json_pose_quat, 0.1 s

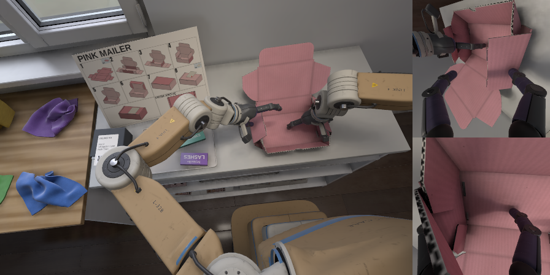R 451 -61 784, 21 -9 -97, 0 100 -9, 110, tips 0 -64 146, 0 63 147. L 452 113 889, 21 -72 -66, 0 67 -74, 99, tips 0 61 146, 0 -55 147. Base. Camera 107 282 1559, 40 4 -91, -9 -99 -8
{"right": {"position": [0.451, -0.061, 0.784], "rotation": [0.104, -0.005, 0.994, -0.045], "gripper": 0.110, "thumb": [0.000, -0.064, 0.146], "index": [0.000, 0.063, 0.147]}, "left": {"position": [0.452, 0.113, 0.889], "rotation": [0.097, -0.046, 0.910, -0.401], "gripper": 0.099, "thumb": [0.000, 0.061, 0.146], "index": [0.000, -0.055, 0.147]}, "base": [0.000, 0.000, 0.000]}

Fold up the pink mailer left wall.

{"right": {"position": [0.451, -0.060, 0.773], "rotation": [0.104, -0.006, 0.994, -0.039], "gripper": 0.094, "thumb": [0.000, -0.057, 0.148], "index": [0.000, 0.062, 0.147]}, "left": {"position": [0.452, 0.092, 0.897], "rotation": [0.097, -0.045, 0.909, -0.403], "gripper": 0.104, "thumb": [0.000, 0.062, 0.146], "index": [0.000, -0.059, 0.147]}}
